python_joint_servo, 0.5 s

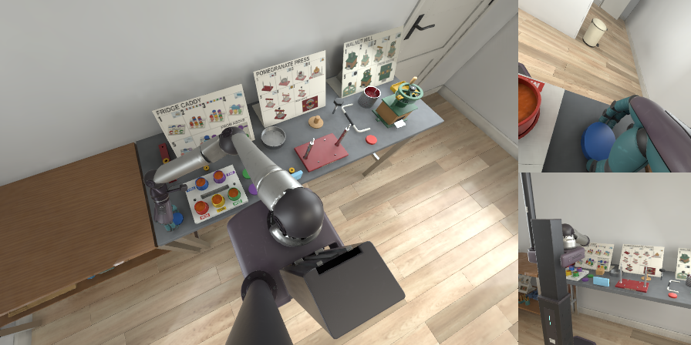R joints -10 108 75 69 -63 66 -93, 320 407 15, 1 0 -100, -94 34 -1, 53, tips 15 10 125, 24 78 126, 6 79 125, -10 40 65, -21 39 58. Torso joints 880. Base. Camera -1 131 904, 39 -17 -90, -40 -92 0
arm.servo_j([-0.167, 1.888, 1.302, 1.197, -1.094, 1.149, -1.619])
arm.gripper.move(0.053)
arm.move_thumb(0.015, 0.010, 0.125)
arm.move_index(0.024, 0.078, 0.126)
arm.move_middle(0.006, 0.079, 0.125)
arm.move_ring(-0.010, 0.040, 0.065)
arm.move_little(-0.021, 0.039, 0.058)
torso.move(0.880)
base.move(0.000, 0.000, 0.000)

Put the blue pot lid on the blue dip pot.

arm.servo_j([-0.081, 1.789, 1.331, 1.328, -1.063, 1.185, -1.533])
arm.gripper.move(0.037)
arm.move_thumb(0.016, 0.036, 0.121)
arm.move_index(0.023, 0.064, 0.123)
arm.move_middle(0.006, 0.066, 0.122)
arm.move_ring(-0.010, 0.040, 0.059)
arm.move_little(-0.020, 0.039, 0.054)
